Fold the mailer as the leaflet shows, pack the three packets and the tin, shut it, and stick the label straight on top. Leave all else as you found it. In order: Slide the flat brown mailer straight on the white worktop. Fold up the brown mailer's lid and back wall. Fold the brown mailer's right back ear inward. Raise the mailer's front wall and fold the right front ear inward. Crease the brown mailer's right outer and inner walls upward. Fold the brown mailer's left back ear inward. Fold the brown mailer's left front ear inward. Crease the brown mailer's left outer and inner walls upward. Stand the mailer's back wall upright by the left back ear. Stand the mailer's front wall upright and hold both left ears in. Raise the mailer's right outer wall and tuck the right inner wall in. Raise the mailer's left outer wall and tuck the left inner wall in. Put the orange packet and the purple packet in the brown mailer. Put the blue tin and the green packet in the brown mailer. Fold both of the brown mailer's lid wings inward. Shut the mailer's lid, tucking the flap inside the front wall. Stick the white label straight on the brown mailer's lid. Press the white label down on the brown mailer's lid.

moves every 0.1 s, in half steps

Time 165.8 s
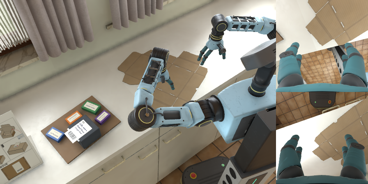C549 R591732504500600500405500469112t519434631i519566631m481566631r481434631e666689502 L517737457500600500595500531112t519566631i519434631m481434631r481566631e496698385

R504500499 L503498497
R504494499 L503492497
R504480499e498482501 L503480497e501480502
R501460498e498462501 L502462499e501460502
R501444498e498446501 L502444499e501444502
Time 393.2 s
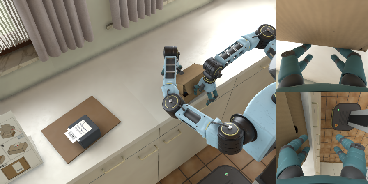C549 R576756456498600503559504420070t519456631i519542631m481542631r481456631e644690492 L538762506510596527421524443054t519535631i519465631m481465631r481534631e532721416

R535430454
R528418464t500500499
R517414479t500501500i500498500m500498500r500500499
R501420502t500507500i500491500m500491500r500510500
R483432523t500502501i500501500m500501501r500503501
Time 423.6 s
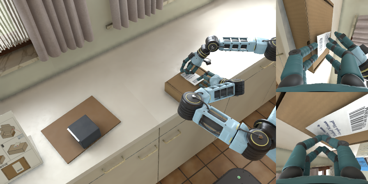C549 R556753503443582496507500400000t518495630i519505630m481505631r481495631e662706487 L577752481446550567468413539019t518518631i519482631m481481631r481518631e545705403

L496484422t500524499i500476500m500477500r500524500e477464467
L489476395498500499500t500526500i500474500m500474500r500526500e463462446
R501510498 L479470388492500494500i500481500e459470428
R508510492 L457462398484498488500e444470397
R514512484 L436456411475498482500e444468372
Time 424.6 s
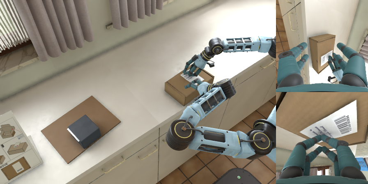C549 R560753498442582497507501400000t518493630i519503630m481505631r481495631e668704490 L557737447458575551453434558075t518546631i519454631m481454631r481545631e530696361

R527514470 L417448428468500473500
R529516470 L441460449476500479500
R529516468 L470476471
R529516470
R530514472
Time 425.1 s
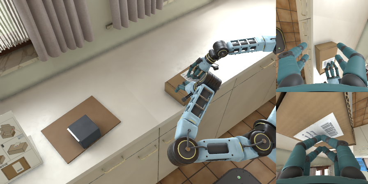C549 R565753492442582497507501400000t517493630i519503630m481505631r481495631e673703492 L546730437469586539446450567075t518546631i519454631m481454631r481545631e530697348

R530514472
R529516470498500499500 L502500499
R529516470
R527516470
R521516478
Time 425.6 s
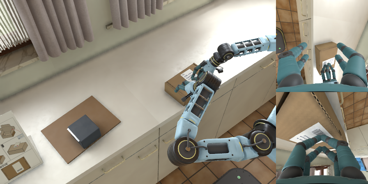C549 R570754487442581497507501400000t517493630i519503630m481505631r481495631e678702493 L546730437469587539445450567075t518546631i519454631m481454631r481545631e530697348

hold
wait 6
L502498501
hold
hold
hold
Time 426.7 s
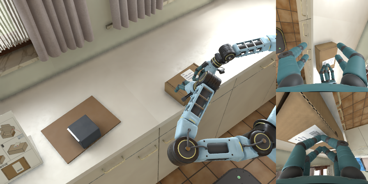C549 R571754486442582497507501400000t517493630i519503630m481505631r481495631e679702493 L546730437469587539445450567075t518546631i519454631m481454631r481545631e530697348

R503494497t501509496i500488494m500484492r500515492
R510476497498502499500t501490501i500509501m500506499r500494499
R532458504498508492500t501474502i500533502m500531501r500469501
R561444513498518486500t501462501i500541501m500540500r500460500
R587442517497524480500
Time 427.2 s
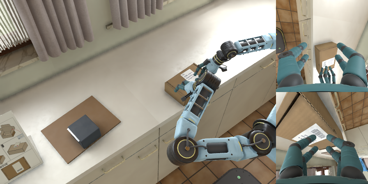C549 R575749486445584498503500400040t518471633i519527632m481526633r481474633e682699493 L546731437469587539445450567075t518546631i519454631m481454631r481545631e530697348

R603442521496528478500e558452499
R609442523496530476500
R610444525495532474500
R610446525495532472500
R610446525497532472500
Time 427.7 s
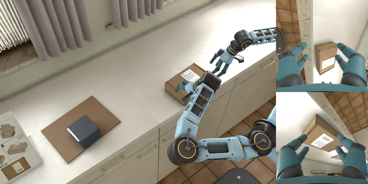C549 R596738491459591506482498402075t519454631i519545631m481545631r481455631e695690493 L546730437469587539445450567075t518546631i519454631m481454631r481545631e530697348

R612444525497532472500
R605448522495530472500
R578462515497522480500
hold
R519490503
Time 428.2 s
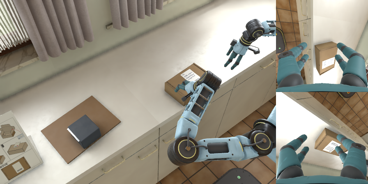C549 R614729495474596510465500406075t519454631i519545631m481546631r481454631e704686491 L546730437469587539445450567075t518546631i519454631m481454631r481545631e530697348

R506496500
R502498499499500498500
hold
hold
R467508498498490507500t500511500i500488500m500489500r500512500
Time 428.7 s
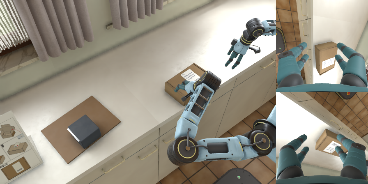C549 R614728496475596509464500407075t519454631i519545631m481546631r481454631e704686491 L546730437469587539445450567075t518546631i519454631m481454631r481545631e530697348

R428514500495480514500
R397522502492474519500t500511500i500488500m500489500r500512500e432514509
R385524501491470523500t500512500i500488500m500488500r500512500
R382524500492470525500t500512500i500488500m500488500r500512500
R384524499492468525500t500512500i500488500m500488500r500512500
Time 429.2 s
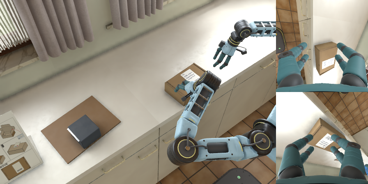C549 R595732496464593499481492402041t519472632i519529631m481530632r481471631e691689492 L546731437469587539445450567075t518546631i519454631m481454631r481545631e530696348

R384524499492468525500t500503499i500496499m500496499r500504499
R385524501492468527500t500507498i500489497m500489497r500511497
R383524502492470527500t500503499i500496499m500496499r500503499
R383526502492470527500t500508499i500490498m500490498r500510498
R389530502492472525500t500500501i500501501m500500501r500499501
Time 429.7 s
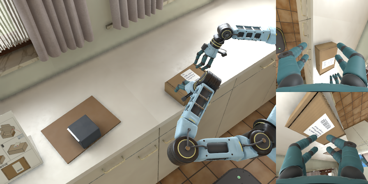C549 R571737496452586484505485401020t519481630i519518630m481519630r481481630e673697491 L546730437469587539445450567075t518546631i519454631m481454631r481545631e530696348

R400536503493476522500t500503499i500496499m500495499r500505499
R428552508496484517500t500497501i500504502m500503502r500497502
R457564511i500503501r500497501
R482560509m500503501
R495548505
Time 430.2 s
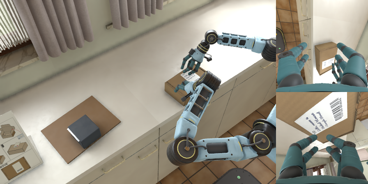C549 R557747497446581475518482403022t519480631i519519631m481519631r481481631e659706485 L546731437469587539445450567075t518546631i519454631m481454631r481545631e530696348

R501538504
R502532499
R502520499
hold
L502500499
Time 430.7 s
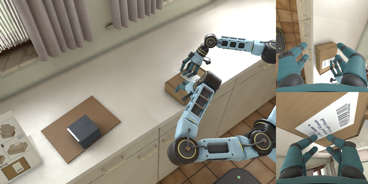C549 R556752498445580476518483403022t518481631i519520631m481520631r481480631e659708485 L546730437469587539445450567075t518546631i519454631m481454631r481545631e530696348

R501510498
Rt501498501
Rt501497501
R505510495
R509510487t501496501
R514510484t501496502
R517510479
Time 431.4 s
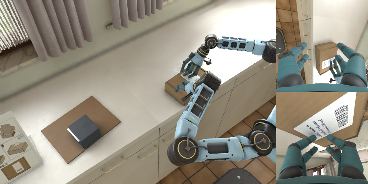C549 R557752497445580477518484403026t517478631i519520631m481520631r481480631e660708486 L546731437469587539445450567075t518546631i519454631m481454631r481545631e530697348

R521510476
R521512476t502501501
R521512476
R521512476t503502500
R517500479t503503500
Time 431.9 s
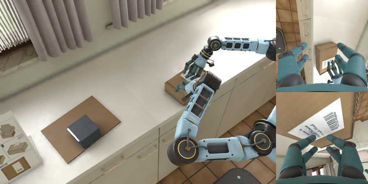C549 R560752493445580477518485403026t518478632i519520631m481520631r481480631e665708489 L546730437469587539445450567075t518546631i519454631m481454631r481545631e530697348

R513478486
R529460492498506494500t503503500
R562446500501516487500t501501499
R598442502505526480500t499500499
R621444504508532475500
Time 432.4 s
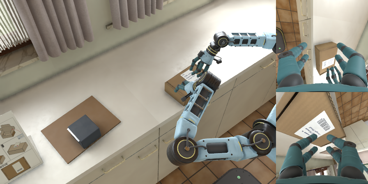C549 R571744492449584483508485401023t520480631i519520631m481520631r481480631e673702492 L546731437469587539445450567075t518546631i519454631m481454631r481545631e530697348

R631446503509536473500
R633448505509536473500e590434504
R633450505509536471500
R633450505509536471500
R633450505509538471500
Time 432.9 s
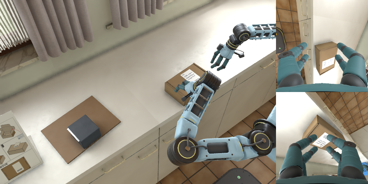C549 R597734494463593500480493402023t519480631i519520631m481520631r481480631e692690493 L546730437469587539445450567075t518546631i519454631m481454631r481545631e530697348

R633450505509538471500
R611458504508532475500
R571472504504520483500
R535486501
hold
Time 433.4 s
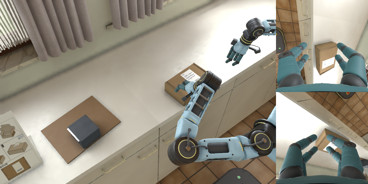C549 R614728495475596509464500407023t519480631i519520631m481520631r481480631e703685490 L546730437469587539445450567075t518546631i519454631m481454631r481545631e530697348

hold
hold
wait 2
R504500499
R504500499
hold
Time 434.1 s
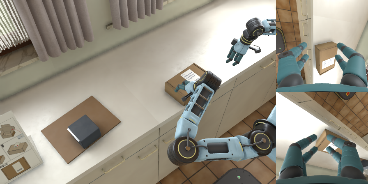C549 R614728495476597509464500407023t519480631i519520631m481520631r481480631e704684490 L546730437469587539445450567075t518546631i519454631m481454631r481545631e530697348

R504500499
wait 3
Rt499488500i500513500m500513500r500488500
Rt499476500i500524500m500524500r500476500
Rt500476500i500524500m500524500r500476500
hold
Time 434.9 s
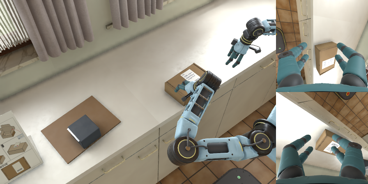C549 R615728495476597509464500407061t518460631i519538631m481538632r481462631e704684490 L546730437469587539445450567075t518546631i519454631m481454631r481545631e530697348

hold
hold
hold
hold
hold
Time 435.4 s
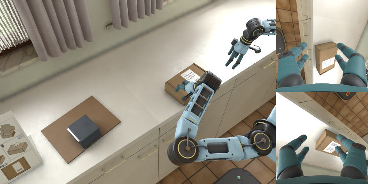C549 R615728495476597509464500407075t519454631i519545631m481545631r481455631e704684490 L546730437469587539445450567075t518546631i519454631m481454631r481545631e530697348

hold
hold
hold
hold
hold
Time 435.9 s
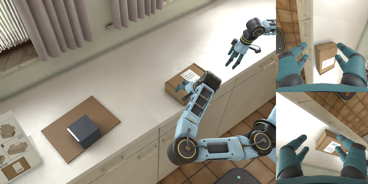C549 R615728495476597509464500407075t519454631i519545631m481545631r481455631e704684490 L546730437469587539445450567075t518546631i519454631m481454631r481545631e530697348

done
